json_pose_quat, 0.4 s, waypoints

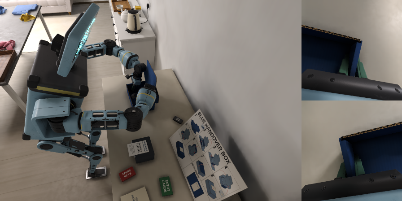R 481 -47 18, -29 -6 -95, -6 100 -5, 16. L 463 193 23, -34 1 -94, -5 100 3, 16. Base. Camera 335 -793 997, 19 63 -75, 97 -25 3
{"right": {"position": [0.481, -0.047, 0.018], "rotation": [0.149, 0.025, -0.988, 0.027], "gripper": 0.016}, "left": {"position": [0.463, 0.193, 0.023], "rotation": [0.173, 0.028, -0.984, -0.012], "gripper": 0.016}, "base": [0.000, 0.000, 0.000]}

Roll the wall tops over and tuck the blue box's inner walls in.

{"right": {"position": [0.478, -0.049, 0.014], "rotation": [0.188, 0.025, -0.981, 0.031], "gripper": 0.032}, "left": {"position": [0.462, 0.196, 0.006], "rotation": [0.192, 0.029, -0.981, -0.022], "gripper": 0.015}}
